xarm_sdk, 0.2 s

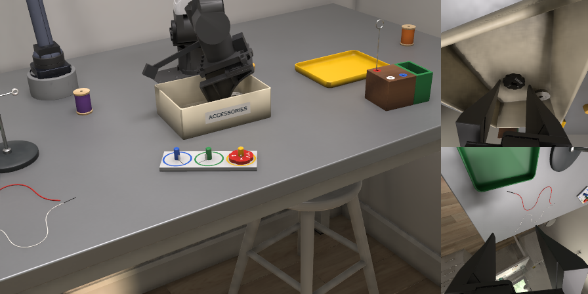R 339 -344 115, 40 40 -83, -19 92 35, 75. L 299 231 20, 15 30 -94, -86 51 3, 50. Camera 1210 -256 486, -78 42 -47, 49 87 -4
right.set_servo_cartesian([339.3, -343.5, 115.0, 156.9, 26.2, -178.9])
right.set_gripper_position(850)
left.set_servo_cartesian([299.0, 230.9, 19.9, 178.5, 19.3, -121.5])
left.set_gripper_position(570)

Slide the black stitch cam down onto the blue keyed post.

right.set_servo_cartesian([339.2, -343.5, 115.0, 156.9, 26.2, -178.8])
left.set_servo_cartesian([299.1, 230.9, 18.0, 178.5, 19.3, -121.5])
